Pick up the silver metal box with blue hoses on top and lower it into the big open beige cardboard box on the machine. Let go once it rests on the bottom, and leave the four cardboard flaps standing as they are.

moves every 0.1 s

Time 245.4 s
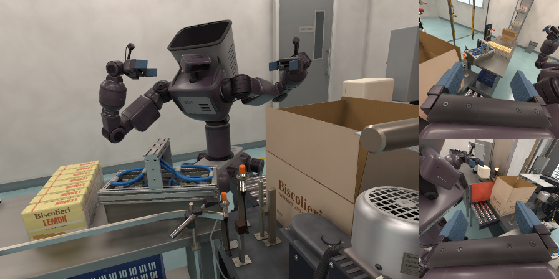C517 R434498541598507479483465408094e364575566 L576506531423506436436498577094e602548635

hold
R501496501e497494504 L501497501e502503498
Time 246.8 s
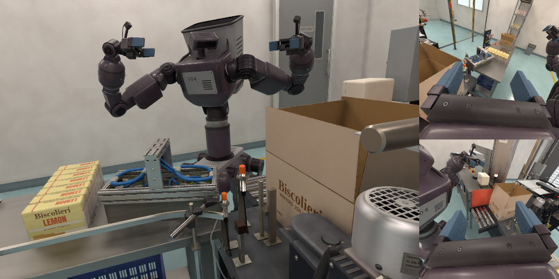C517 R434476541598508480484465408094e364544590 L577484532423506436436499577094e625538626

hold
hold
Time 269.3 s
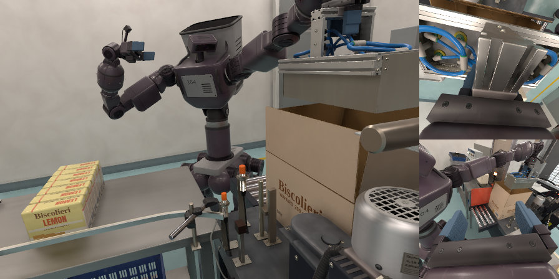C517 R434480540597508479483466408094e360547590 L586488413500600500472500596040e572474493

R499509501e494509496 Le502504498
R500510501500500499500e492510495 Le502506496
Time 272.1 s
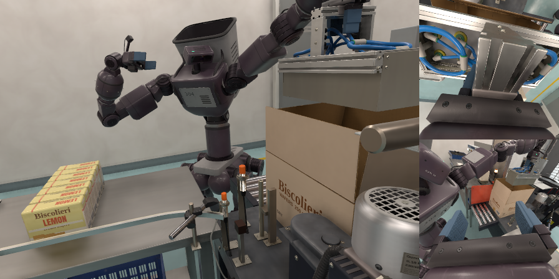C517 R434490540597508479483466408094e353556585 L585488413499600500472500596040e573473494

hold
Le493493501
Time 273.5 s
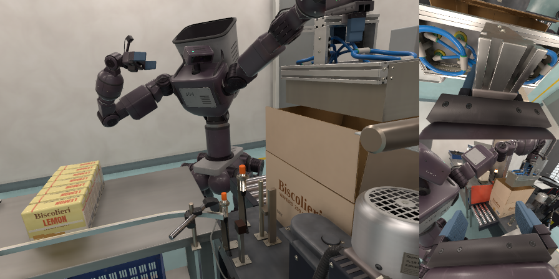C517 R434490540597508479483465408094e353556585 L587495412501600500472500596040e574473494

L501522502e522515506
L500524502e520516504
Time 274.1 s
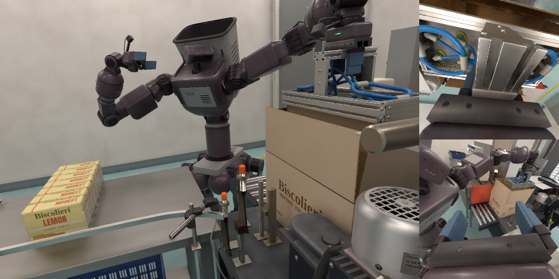C517 R434490540597508479483465408094e353556586 L588514412500600500471500596040e588484497

L503523505e512511507
L502522505e510508507
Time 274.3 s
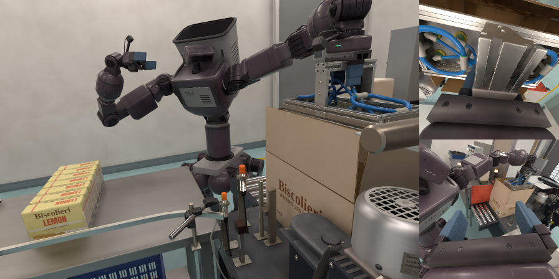C517 R434490540597508479483466408094e353556585 L589520413500600500471500596040e591487499

L503521505e509507506
L503521506e508506506
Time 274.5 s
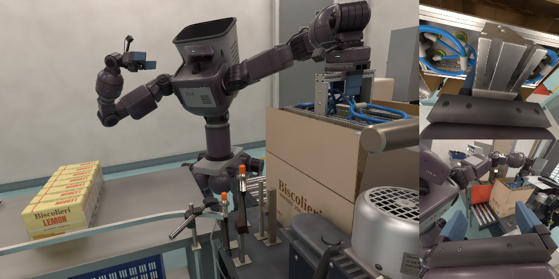C517 R434490540597508479483465408094e353556585 L590526414500600500471500596040e594489500

L504523507
L503524505
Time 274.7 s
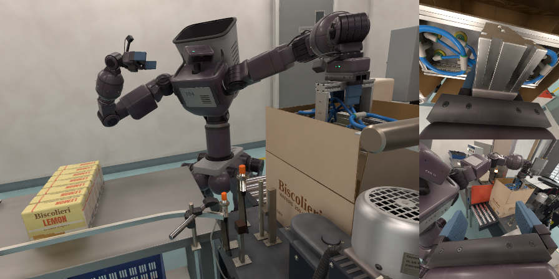C517 R434490540597508479483465408094e353556585 L591533415500600500471500596040e596490501

L504523505
L504524504
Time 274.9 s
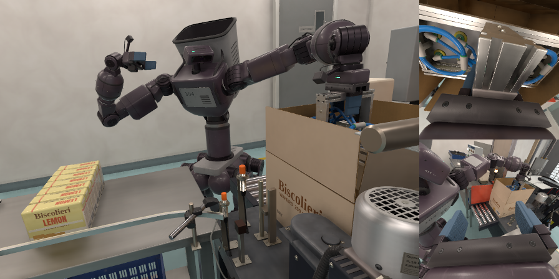C517 R434490540597508479483466408094e353556585 L591538415500600500471500596040e597492502

L504526503
L504529502
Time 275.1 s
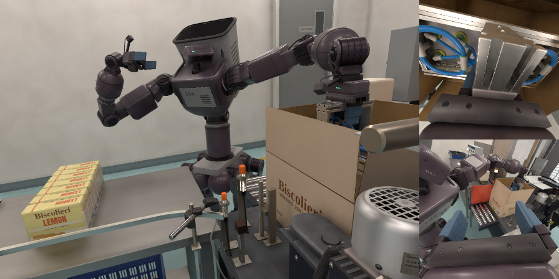C517 R434490540597508479483465408094e353556585 L592547416500600500471500596040e598493502

L503530502
L502530503
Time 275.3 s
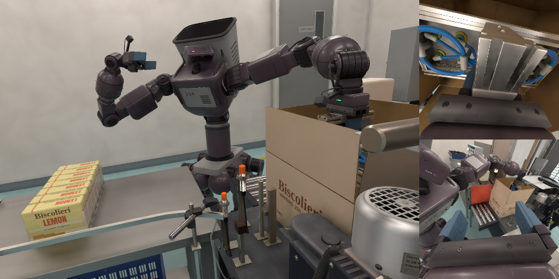C517 R434490540597508479483466408094e353556585 L593555416500600500471500596040e598495501

L500530502
L500530502
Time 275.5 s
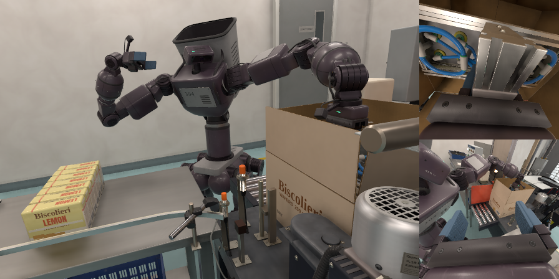C517 R434490540597508479483465408094e353556585 L593563416500600500471500596040e597496500

L499530501
L500527501
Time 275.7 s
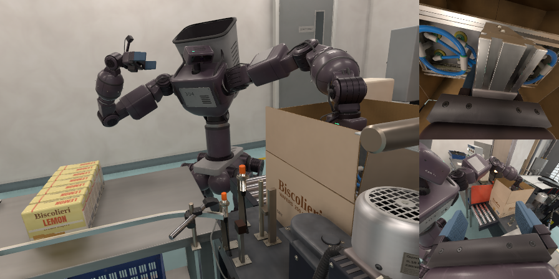C517 R434490540597508479483466408094e353556585 L593571416500600500471500596040e596498498

L500523501
L500520502
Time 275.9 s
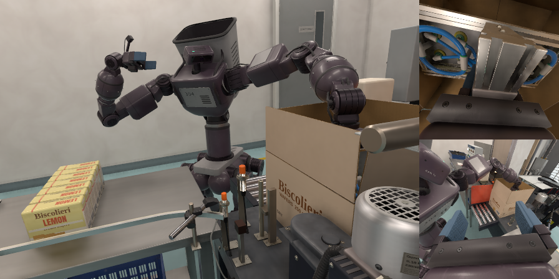C517 R434490540597508479483465408094e353556585 L593578416500600500471500596040e594499497

L500518502
L499515501501501500500
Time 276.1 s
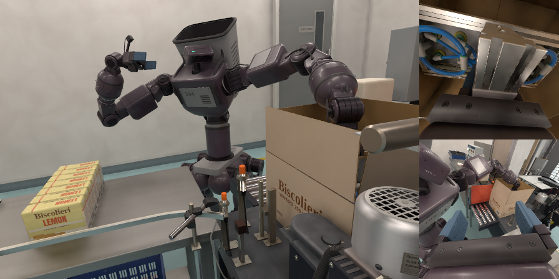C517 R434490540597508479483465408094e353556585 L593582416500600500471500596040e593501495

L500512501
L500509501500500500500
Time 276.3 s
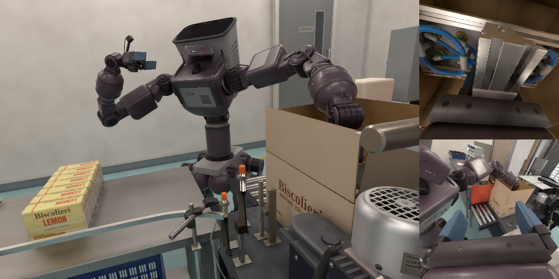C517 R434490540597508479483465408094e353556585 L593588416500600500472500596040e592503494

L500506501
L500503501
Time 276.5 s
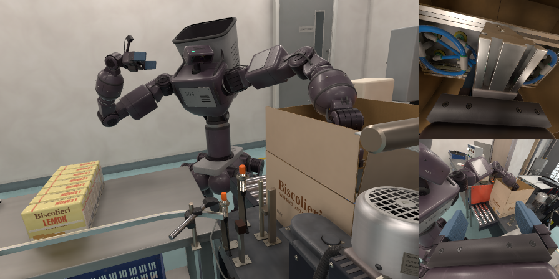C517 R434490540597508479483465408094e353556585 L594590416500600500471500596040e591504493

L499501501
L500501501
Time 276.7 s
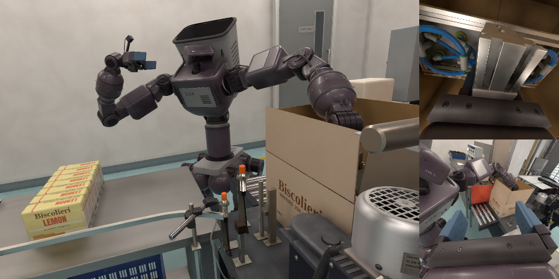C517 R434490540597508479483465408094e353556585 L593592416500600500472500596040e590505492

L500500501
L500500501
